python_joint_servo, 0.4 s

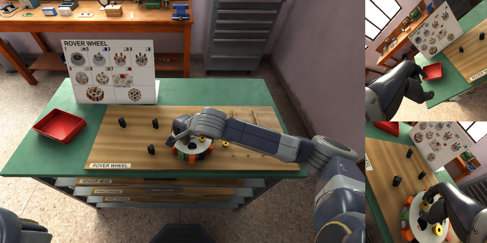R joints 31 59 -90 106 35 -71 45, 449 4 97, 0 0 -100, 85 52 0, 29, tips 15 25 124, 23 69 126, 6 69 125, -10 41 65, -22 39 60. L joints 94 69 -41 99 77 -102 -10, 357 500 303, 0 0 -100, -100 0 0, 25, tips 15 -19 125, 15 -75 126, 6 -44 75, -10 -40 66, -21 -39 59. Torso joints 603. Base. Head 0 52. Camera 108 1 638, 61 0 -79, 0 -100 0
right.servo_j([0.533, 1.033, -1.565, 1.858, 0.614, -1.238, 0.777])
right.gripper.move(0.029)
right.move_thumb(0.015, 0.025, 0.124)
right.move_index(0.023, 0.069, 0.126)
right.move_middle(0.006, 0.069, 0.125)
right.move_ring(-0.010, 0.041, 0.065)
right.move_little(-0.022, 0.039, 0.060)
left.servo_j([1.632, 1.201, -0.718, 1.721, 1.340, -1.784, -0.173])
left.gripper.move(0.025)
left.move_thumb(0.015, -0.019, 0.125)
left.move_index(0.015, -0.075, 0.126)
left.move_middle(0.006, -0.044, 0.075)
left.move_ring(-0.010, -0.040, 0.066)
left.move_little(-0.021, -0.039, 0.059)
torso.move(0.603)
base.move(0.000, 0.000, 0.000)
head.move(0.001, 0.907)

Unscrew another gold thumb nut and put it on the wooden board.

right.servo_j([0.139, 0.933, -1.380, 1.718, 0.279, -1.884, 1.593])
right.gripper.move(0.020)
right.move_thumb(0.015, 0.028, 0.125)
right.move_index(0.023, 0.062, 0.125)
right.move_middle(0.006, 0.064, 0.125)
right.move_ring(-0.010, 0.041, 0.066)
right.move_little(-0.021, 0.039, 0.059)
left.servo_j([1.632, 1.202, -0.717, 1.721, 1.340, -1.785, -0.172])
head.move(0.003, 0.907)
